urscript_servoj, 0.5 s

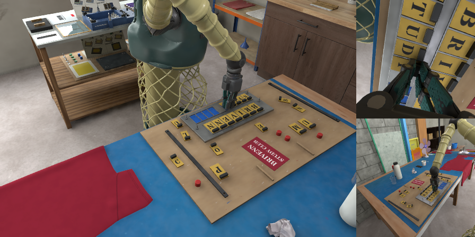R joints 136 35 23 133 -86 -46 1, 542 -240 50, 3 -11 -99, 96 -28 6, 11. Torso joints 603. Base. Camera 1056 -1213 845, -50 58 -64, 76 65 0
servoj([2.3671, 0.6057, 0.3997, 2.3132, -1.4952, -0.8076, 0.0235])
rq_move(229)
set_torso([0.603])
set_base([0.000, 0.000, 0.0000])

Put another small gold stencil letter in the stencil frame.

servoj([2.3531, 0.6932, 0.3985, 2.2988, -1.4546, -0.7643, -0.0768])
rq_move(254)
set_torso([0.604])
